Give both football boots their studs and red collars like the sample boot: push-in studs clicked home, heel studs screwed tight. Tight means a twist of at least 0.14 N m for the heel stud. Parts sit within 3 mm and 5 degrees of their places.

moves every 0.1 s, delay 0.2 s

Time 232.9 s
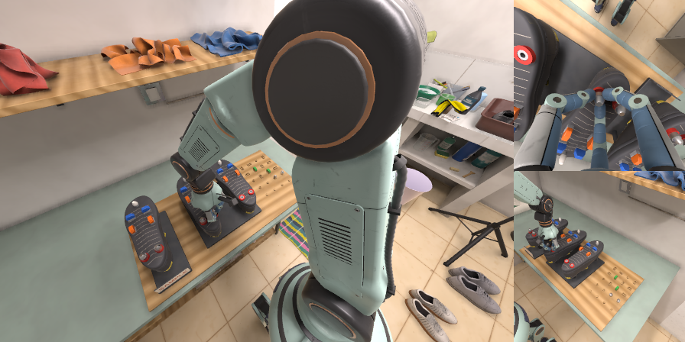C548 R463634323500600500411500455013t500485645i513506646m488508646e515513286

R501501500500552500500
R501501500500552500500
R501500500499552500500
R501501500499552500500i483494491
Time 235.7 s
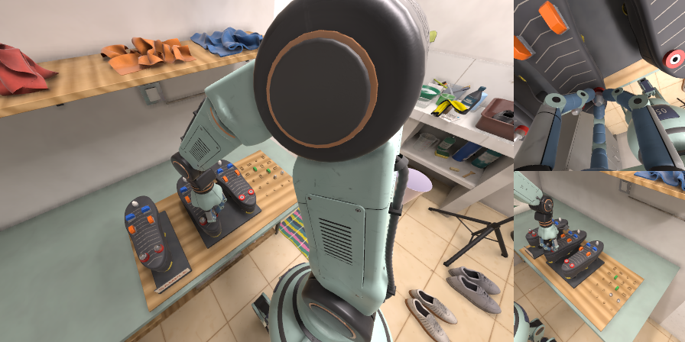C548 R463634323500600500593500462016t500483646i513508647m486508647e515513286

R501499500500458500500t500495501i507504500
R500500500500446500500
R500500500500443500500t500499500
R500500500499442500500t500499500
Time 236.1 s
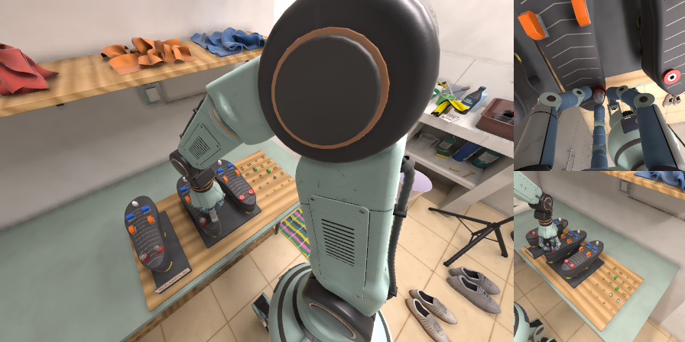C548 R463633323500600500600500507029t500477646i520511646m481511646e516513285

R500500500499442501500
R500500500500442501500
R500500500500442500500
R500500500500443500500
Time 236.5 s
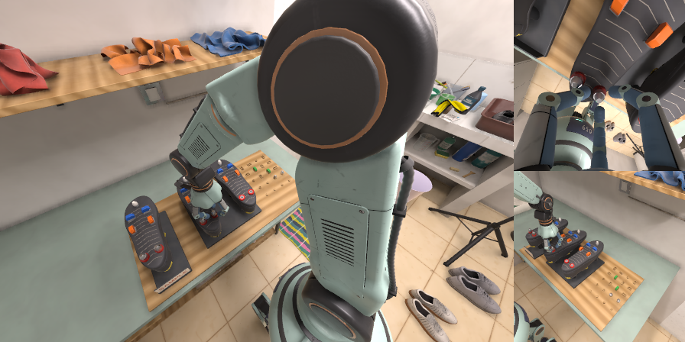C548 R463633323500600500557500582032t500476646i521512647m479512646e516513285

R500500500500443501500
R500500500500442501500
R500500500500441500500
R500500500500441500500
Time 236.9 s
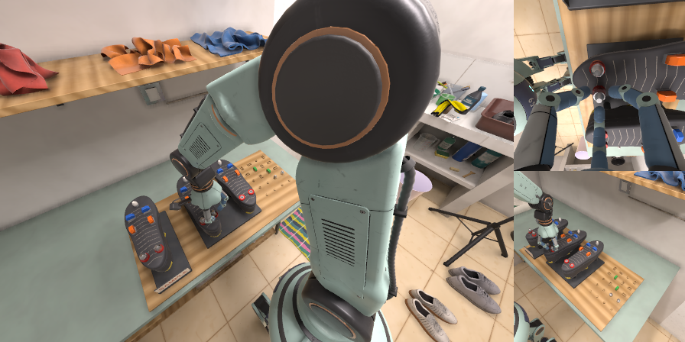C548 R463633323500600500473500596032t500476646i521512647m479512646e516513285

R500500500500442500500
R500500500500442500500
R500500500500442500500
R500500500500442501500
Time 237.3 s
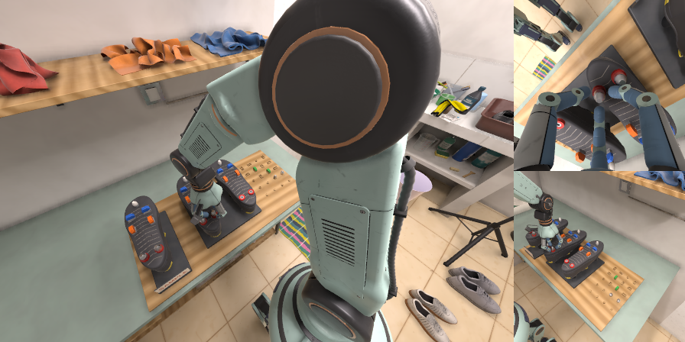C548 R463633323500600499408500539032t500476646i521512647m479512646e516513285

R500500500500442501500
R500500500501442500500
R500500500501443500500
R500500500500442500500
